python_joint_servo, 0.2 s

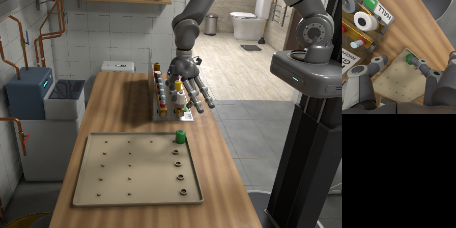R joints 42 36 32 119 -42 40 -116, 503 -109 143, -2 3 -100, -46 89 3, 58, tips 0 -42 176, 30 125 157, 0 40 178, -30 124 157. Torso joints 891. Base. Camera 891 944 677, -28 -84 -47, -96 28 6
arm.servo_j([0.731, 0.637, 0.555, 2.078, -0.728, 0.696, -2.022])
arm.gripper.move(0.058)
arm.move_thumb(0.000, -0.042, 0.176)
arm.move_index(0.030, 0.125, 0.157)
arm.move_middle(0.000, 0.040, 0.178)
arm.move_ring(-0.030, 0.124, 0.157)
torso.move(0.891)
base.move(0.000, 0.000, 0.000)

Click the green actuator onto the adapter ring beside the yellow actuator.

arm.servo_j([0.614, 0.672, 0.535, 2.068, -0.740, 0.663, -1.902])
arm.gripper.move(0.059)
arm.move_middle(0.000, 0.039, 0.178)
